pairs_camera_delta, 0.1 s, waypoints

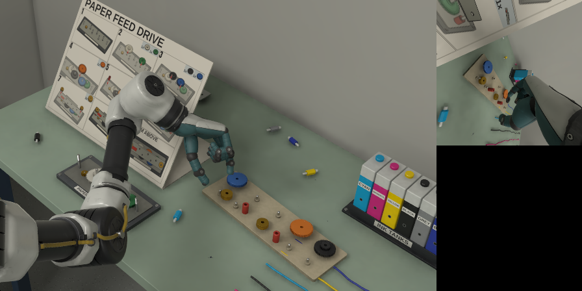R -2 56 1392, 31 95 8, 82 -31 48, 29, tips 15 16 125, 15 77 125, 7 44 75, -10 40 66, -22 39 59. Base. Camera 1042, 5 -77 -63

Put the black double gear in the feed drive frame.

position x=+99 y=+37 z=-22 rotation rx=-0.5 ry=-0.3 rz=-2.1 grip=-1 thumb thumb_x=+1 thumb_y=+0 thumb_z=+0 index index_x=+0 index_y=+0 index_z=+0 middle middle_x=+0 middle_y=+0 middle_z=+0 ring ring_x=+0 ring_y=+0 ring_z=-1 little little_x=+0 little_y=+0 little_z=+0 | base forward=+0 left=+0 turn_left=+0.0
